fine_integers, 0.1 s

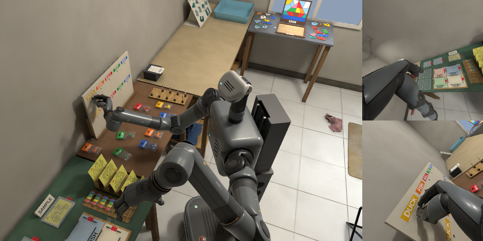R 712 -436 1083, 84 -54 0, -54 -84 0, 7, tips 17 35 123, 25 58 124, 6 58 124, -13 53 121. L 466 387 1355, 0 0 -100, -100 0 0, 96, tips 17 13 122, 29 -106 123, 6 -107 125, -18 -107 121. Base. Camera 415 777 2098, -11 -69 -71, -99 15 1
71231,-43569,108263,19027,-5540,18946,675,1697,3480,12314,2453,5835,12427,560,5775,12428,-1308,5283,12137,46649,38747,135493,22219,-22205,3,9600,1685,1263,12196,2906,-10597,12349,560,-10689,12459,-1799,-10703,12099,0,0,0

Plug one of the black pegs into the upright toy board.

71601,-43704,108208,19014,-5537,18947,0,1944,4611,12001,2359,5114,12170,560,5259,12263,-1316,5278,12139,46689,38678,135504,22220,-22208,-3,9600,1685,1262,12196,2906,-10597,12349,560,-10689,12459,-1799,-10703,12099,2,0,-3
